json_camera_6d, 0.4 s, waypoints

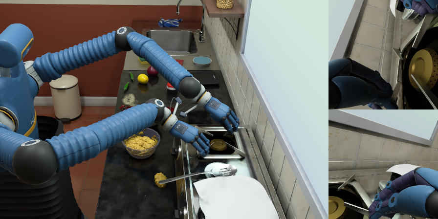R 147 144 1330, 55 63 54, 58 18 -80, 0, tips 14 36 143, 23 45 142, 5 49 143, -11 50 138. L 261 82 1430, 53 66 53, -58 -17 79, 0, tips 15 -35 143, 23 -48 143, 6 -49 142, -10 -42 137. Camera 989, 2 -85 -53
{"right": {"position": [0.147, 0.144, 1.330], "rotation": [0.599, -0.754, 0.269, 0.579, 0.176, -0.796], "gripper": 0.000, "thumb": [0.014, 0.036, 0.143], "index": [0.023, 0.045, 0.142], "middle": [0.005, 0.049, 0.143], "ring": [-0.011, 0.050, 0.138]}, "left": {"position": [0.261, 0.082, 1.430], "rotation": [-0.616, 0.731, -0.293, -0.582, -0.172, 0.795], "gripper": 0.000, "thumb": [0.015, -0.035, 0.143], "index": [0.023, -0.048, 0.143], "middle": [0.006, -0.049, 0.142], "ring": [-0.010, -0.042, 0.137]}}

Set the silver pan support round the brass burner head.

{"right": {"position": [0.146, 0.152, 1.335], "rotation": [0.606, -0.749, 0.268, 0.575, 0.179, -0.799], "gripper": 0.000, "thumb": [0.021, 0.069, 0.137], "index": [0.020, 0.038, 0.139], "middle": [0.005, 0.037, 0.135], "ring": [-0.010, 0.043, 0.134]}, "left": {"position": [0.260, 0.090, 1.435], "rotation": [-0.618, 0.729, -0.293, -0.579, -0.171, 0.797], "gripper": 0.000, "thumb": [0.018, -0.064, 0.138], "index": [0.019, -0.030, 0.133], "middle": [0.006, -0.039, 0.137], "ring": [-0.010, -0.043, 0.138]}}
